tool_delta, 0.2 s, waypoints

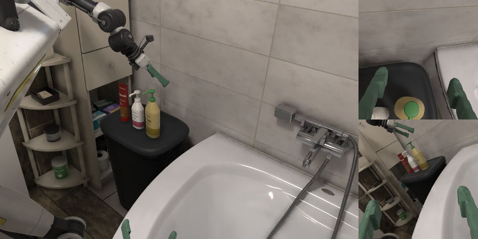R -63 729 597, -8 7 99, 93 37 5, 124. L -72 580 1298, 57 76 32, 50 0 -87, 99. Camera 892, 1 52 85, 100 -3 0

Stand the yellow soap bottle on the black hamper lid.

R500500500 L527499486500501500500
